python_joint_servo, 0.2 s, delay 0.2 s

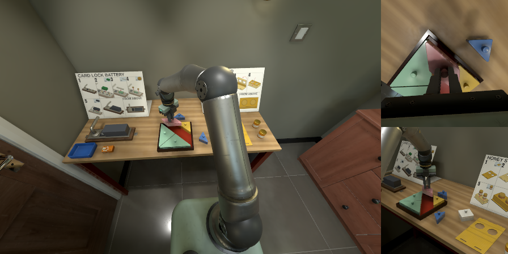R joints -12 37 17 87 -12 59 -15, 567 233 95, 0 0 -100, 74 -68 0, 14. Torso joints 441. Camera 11 145 650, 66 -4 -75, -6 -100 0
arm.servo_j([-0.210, 0.640, 0.305, 1.514, -0.215, 1.022, -0.258])
arm.gripper.move(0.014)
torso.move(0.441)

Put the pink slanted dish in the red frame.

arm.servo_j([-0.212, 0.647, 0.302, 1.520, -0.216, 1.008, -0.252])
arm.gripper.move(0.000)
